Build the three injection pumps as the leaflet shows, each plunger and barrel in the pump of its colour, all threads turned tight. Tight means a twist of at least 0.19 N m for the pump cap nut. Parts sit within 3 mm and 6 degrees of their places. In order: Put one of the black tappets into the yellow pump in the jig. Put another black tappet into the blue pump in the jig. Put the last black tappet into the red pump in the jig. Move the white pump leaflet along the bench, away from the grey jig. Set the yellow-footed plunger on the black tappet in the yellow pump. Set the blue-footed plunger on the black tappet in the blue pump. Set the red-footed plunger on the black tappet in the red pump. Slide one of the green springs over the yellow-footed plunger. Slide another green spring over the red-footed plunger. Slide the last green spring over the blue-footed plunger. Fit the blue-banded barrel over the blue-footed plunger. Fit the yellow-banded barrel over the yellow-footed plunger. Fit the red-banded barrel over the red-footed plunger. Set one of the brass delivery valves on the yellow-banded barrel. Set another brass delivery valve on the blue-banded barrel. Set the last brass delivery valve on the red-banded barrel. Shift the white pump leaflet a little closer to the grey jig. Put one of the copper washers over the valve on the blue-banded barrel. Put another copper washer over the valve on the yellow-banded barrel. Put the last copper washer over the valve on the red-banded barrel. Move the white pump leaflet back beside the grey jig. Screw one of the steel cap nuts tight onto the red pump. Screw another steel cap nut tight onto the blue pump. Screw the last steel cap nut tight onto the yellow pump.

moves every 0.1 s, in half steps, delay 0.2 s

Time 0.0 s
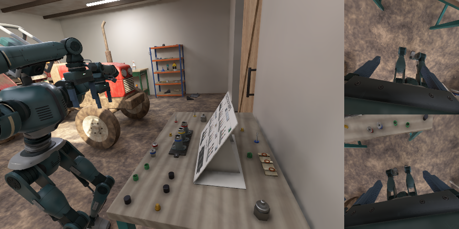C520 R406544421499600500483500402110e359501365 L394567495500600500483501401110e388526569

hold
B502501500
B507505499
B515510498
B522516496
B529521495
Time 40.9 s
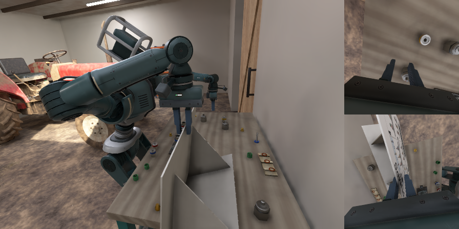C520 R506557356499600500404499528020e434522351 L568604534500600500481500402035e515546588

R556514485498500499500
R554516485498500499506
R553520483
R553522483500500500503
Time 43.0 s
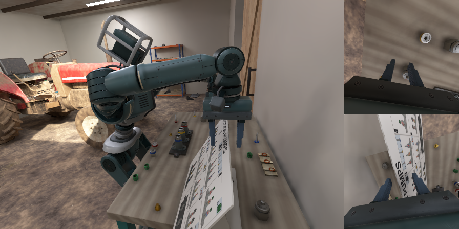C520 R530562349500600500404500528056e456518358 L565603536500600500481500402035e512546591

R497440505e505472517 L417482554
R489452511 L415488554
R467478538 L417496554
R443500565 L424506550
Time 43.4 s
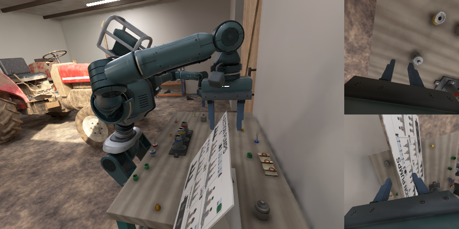C520 R528549351500600500404500528056e457513361 L546599549501600500481500402035e496547602

R432522579 L449522535501498502500
R432540579 L478532517
R439556573502500501500e444524476 L495524504
R445564565e453526480
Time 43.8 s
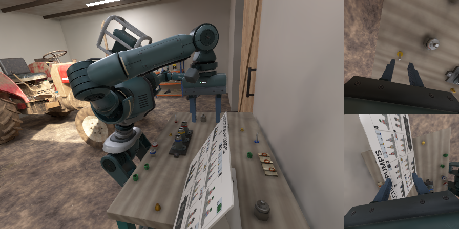C520 R516553365500600499404501528056e444515355 L537603555500600500482500402035e483549608

R461560546e471526485
R478548527e485522490
R492528510e492512494 L502500499
hold
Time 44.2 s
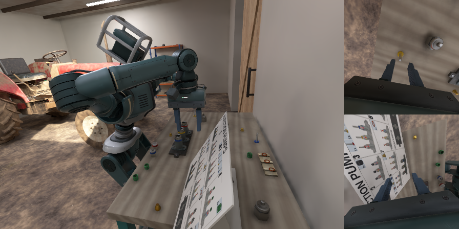C520 R507566376500600500404500528056e437520352 L537604555500600500482500402035e483549608

R500502500
hold
L500502500
L501510504
L502520506
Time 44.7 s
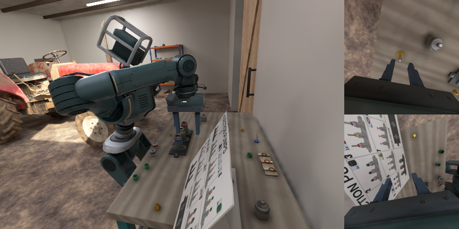C520 R507567376500600500404500528056e437520351 L537604555500600500482500402035e483549608

L500524506500502500500
L499524504
L501520502
L501518502
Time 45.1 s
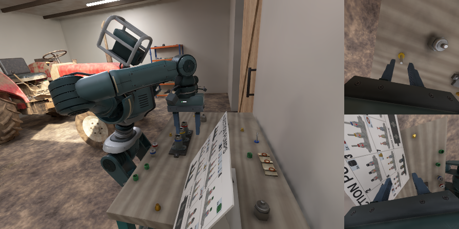C520 R507567376500600500404500528056e437520351 L537609556500600500481500402035e482549608

hold
hold
hold
L500500500500500500472
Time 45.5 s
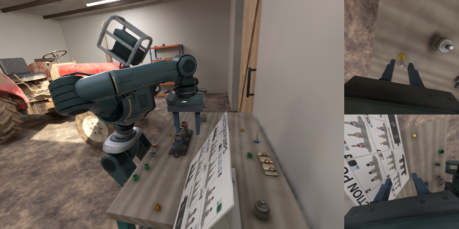C520 R507567376500600500404500528056e437520351 L537611556500600500481500402035e483549608

hold
hold
hold
hold
hold
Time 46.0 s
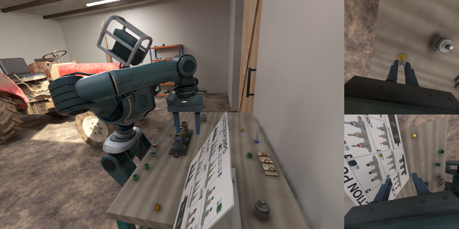C520 R507567376500600500404500528056e437520351 L537611556500600500481500402008e483549608

L500490500
L499470498
L496448486
L489430466
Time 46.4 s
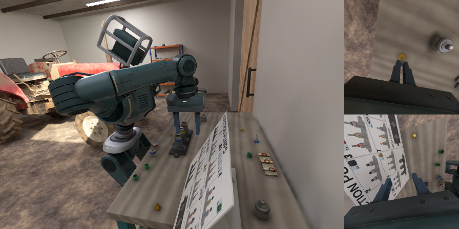C520 R507567376500600500404500528056e437520351 L537608556500600500481500402008e482549608

L480426441
L472436423
L467448411
L466458406e572472460
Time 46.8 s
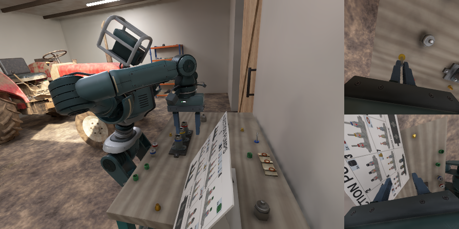C520 R507566376500600500404500528056e437520351 L533594544500600500481500402008e489547606

L465466404
L465472402
L464478400
L464482398
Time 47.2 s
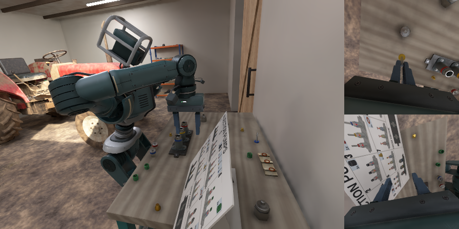C520 R507566376500600500404500528056e437520351 L526586524500600501481501402008e506541596

L464484398e574464413
L464486398e567462403
L464488398e560468394
L464492398e552472388
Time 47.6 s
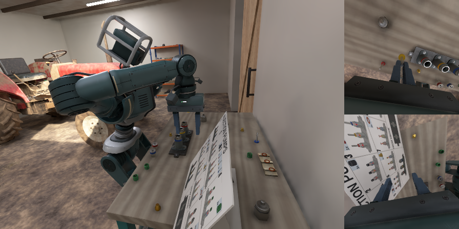C520 R507567376500600500404500528056e437521351 L518582501501600501481501402008e522534576

L464496398e540472389
L464500398
L466504397
L466510399
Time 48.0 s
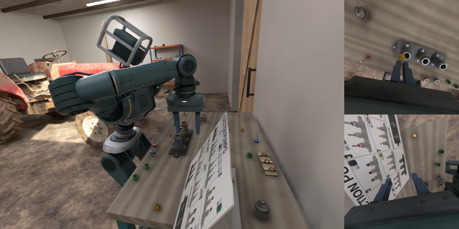C520 R507567376500600500404500528056e437521351 L511581482501600501481501402008e532528551

L472520423499500502500
L484532457
L496530485
L501516496
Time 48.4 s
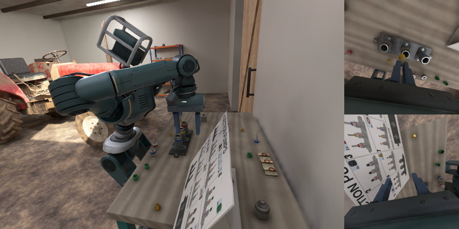C520 R507567376500600500404500528056e437520351 L505585463500600501481501402008e534529532

L500504500
hold
hold
L502502501
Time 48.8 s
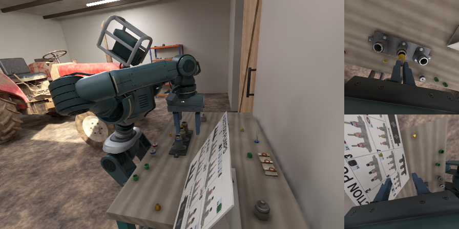C520 R507566376500600500404500528056e437520351 L505588462500600500481500402008e535530532

L504506501e499496502
L504510501
L504510499
L502510499
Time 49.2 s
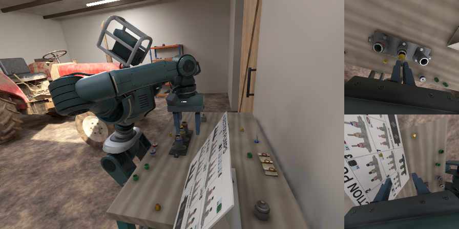C520 R507567376500600500404500528056e437521351 L505589462500600500481500402008e534529532

L502510499
L500512500
hold
hold
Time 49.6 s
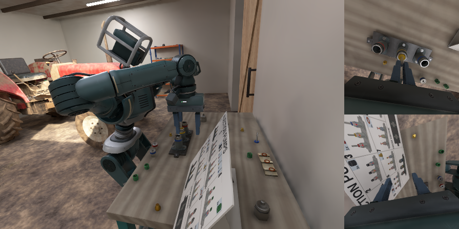C520 R507566376500600500404500528056e437521351 L506591462500600500481500402008e535531532

hold
R498488515498494501480 L500512500
R501474535494486502500 L500524500
R522468558490478501500 L501532502
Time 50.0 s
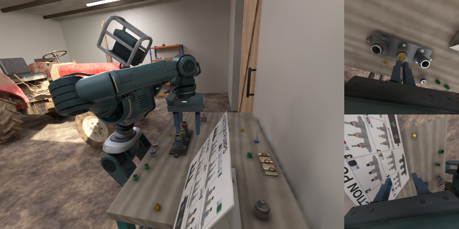C520 R507566376500600500404500528056e437520352 L506592462500600500481500402008e535531532

R547470574488470501500e569442541 L501532502
R565478580488466501500e585440553 L500532500
R576486579486466502500e592450562 L498528501500500500513
R583492575485466500500e593464568 L498516501
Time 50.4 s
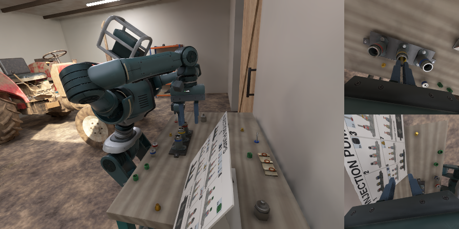C520 R515559391500600491400500506036e450509360 L506599462500600500481500402008e536535531

R587498574487466497500e592476570 L500506500
R587502569487466497500e586486570
R589508567486464495500e580494573
R593512566486464495500e575502575
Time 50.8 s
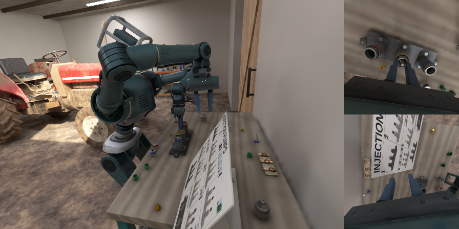C520 R533559407503598481402500481036e470503375 L506601462500600500481500402021e536536531

R594514563486466494500 L501496502500500500514
R596518561488466493500 L501480504
R595522559488466493500 L498464515501500504500
R596526556487466491500 L495462549501500510500
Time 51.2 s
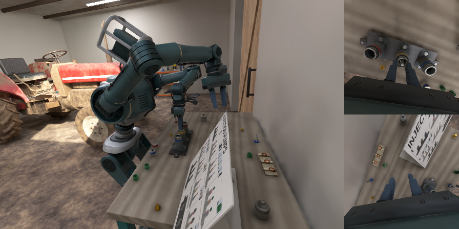C520 R550561420511596474409500459036e486505392 L506601462500600500481500402031e536535531

R596530555487464489500 L493470587502500514500
R597536552489464489500 L490482608503500518500
R596542548489466489500 L487490611505500517500
R595550542491466488500 L487496611505500517500e465512624
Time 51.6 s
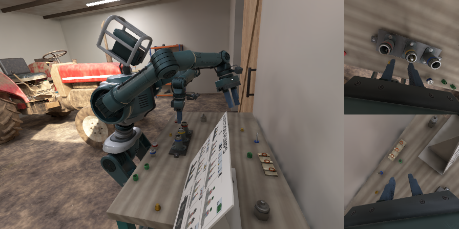C520 R573569434525592470424500435036e497514409 L504593478491600501481499402035e534535549

R591556537490466486500 L488500613505500519500
R587568528490464486500 L486502614505500519500
R580578520490464486500 L488506613505500519500
R568586506492466486500 L489510613505500517500
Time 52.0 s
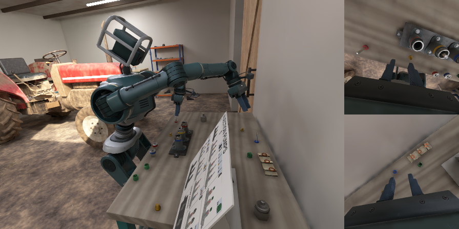C520 R590579442538588472441500420036e504528423 L502593500479598503481499402035e524539576

R555588497494470485500 L489514611505500517500
R535574490495478489500 L488522607505500517500
R518556489496486495500 L490530598505500517500
R508528490 L494536568504500514500
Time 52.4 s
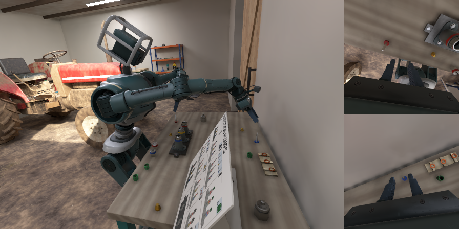C520 R603598445552583478461500408036e506542427 L499595524466594505482499402035e504546598

R502510493 L497540534504500507500
L499526511
hold
hold
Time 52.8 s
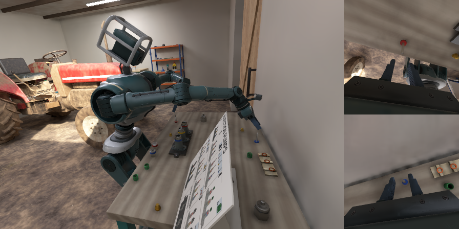C520 R604603443554582480465500406036e507545426 L498603536459591507482500402035e495549603

L502500499
R500502500
R500512500
R498524501
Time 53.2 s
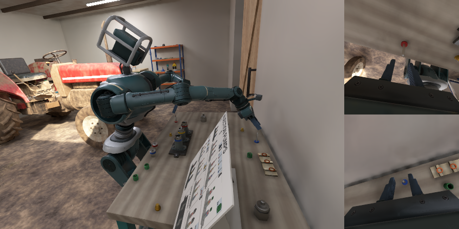C520 R604603443554582480465500406036e507545426 L498603536459591508482500402035e495549603

R498530501502498499500
R498530499
R499526498
R500520500
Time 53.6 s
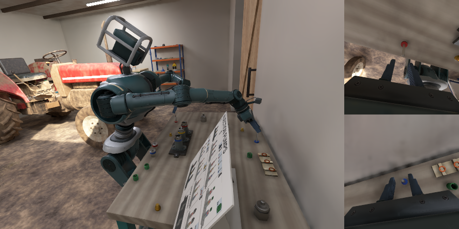C520 R604609443554582481466501406036e507547426 L498603536459591508482500402035e495549603

R500512500
hold
R500500500
R500500500500500500472
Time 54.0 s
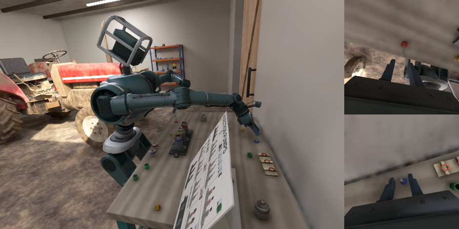C520 R604612443554582481466501406036e507549426 L498603536459591508482500402035e495549603

hold
hold
hold
hold
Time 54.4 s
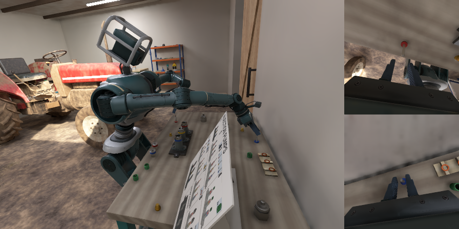C520 R604612443554582481466501406009e507549426 L498603536459591508482500402035e495549603

hold
R498496501
R498478501500502500497
R494456500500504500500
R473436499500508500500
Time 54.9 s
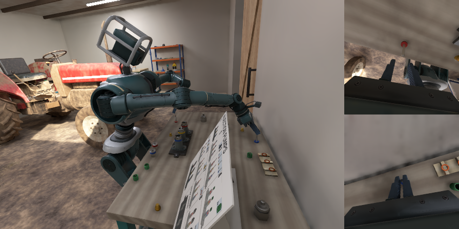C520 R604611443554582481466501406008e507548426 L498603536459591508482500402035e495549603

R449424497500512500500
R424428496500514500500
R406440497500516500500
R395452496501516502500
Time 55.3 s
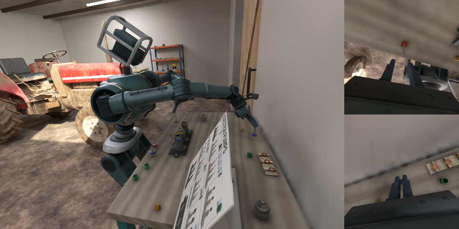C520 R594595443553582476458501409008e504531416 L498603536459591508482500402035e495549603

R393462496501516502500
R389470497501516502500
R387476498501516502500
R387480498501516502500e463444479
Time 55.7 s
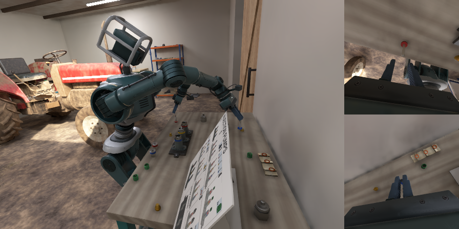C520 R571586442550582471448501415008e497515406 L498603536459591508482500402035e495549603

R387484498501516502500
R385486498499516502500
R384490499501516502500
R384492499501516502500
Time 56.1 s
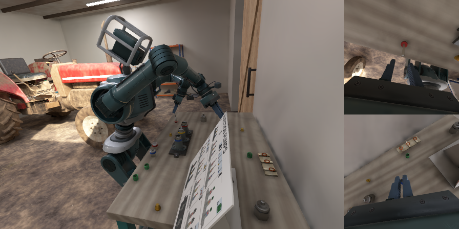C520 R550582441547582466440501420008e489504402 L498603536459591508482500402035e495549603

R385494498501516502500e469466500
R384498499499516502500
R384504499501516502500
R385510498501516502500
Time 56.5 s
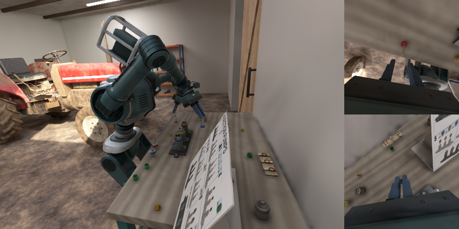C520 R526580441543582461432501427008e482497401 L498603536459591508482500402035e495549603

R396516498501516502500
R427528499499512502500e504492528
R465536501
R488526501
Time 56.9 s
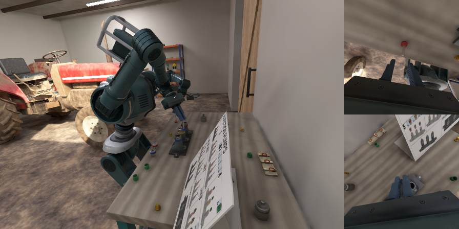C520 R502583440538582456424501435008e481494404 L498603536459591508482500402035e495549603

R496510501
hold
hold
hold
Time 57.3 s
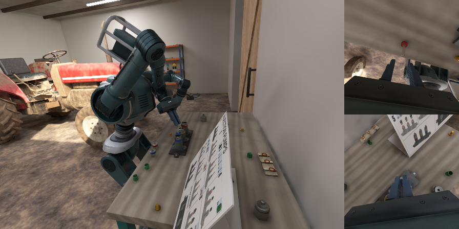C520 R500586440537582456423500436008e482495406 L498603536459591508482500402035e495549603

R498504501
R498510499
R498512499
R498512501
R498512501
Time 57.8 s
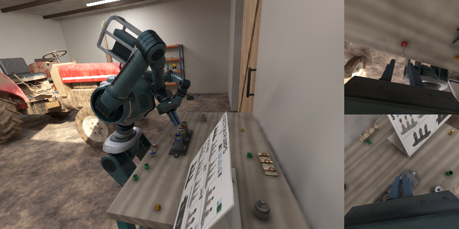C520 R500588440537582456423500436008e483495407 L498603536459591508482500402035e495549603

R500512500
R500510500
R500508500
hold
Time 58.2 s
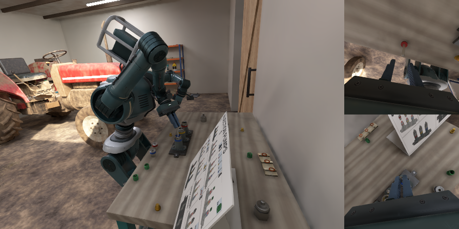C520 R500591440537582456423500436008e485497408 L498603536459591508482500402035e495549603

hold
hold
R500510500 L502512499500502500500
R500522500 L502522501
R500532500 L502526501
